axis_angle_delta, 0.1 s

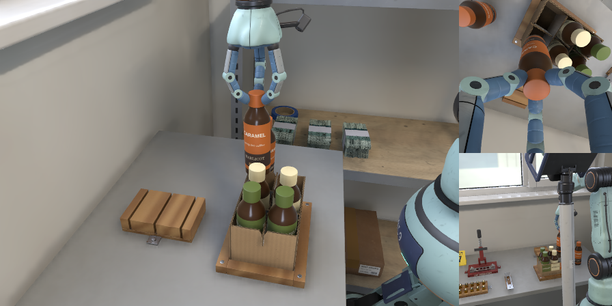R 388 12 1125, -7 8 -99, 7 99 7, 24, tips 0 -19 146, 18 10 146, -18 10 146. Base. Camera 336 640 1399, 14 -83 -54, -99 -16 -1

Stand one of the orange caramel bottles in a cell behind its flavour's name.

position: -0.4 0.5 -0.1; rotation: 0.68 0.70 -0.22 0.6; gripper: 0.9; thumb: 0.0 1.6 -0.8; index: -2.0 -1.1 -1.2; middle: 2.1 -1.2 -1.3
base: 0.0 0.0 0.0
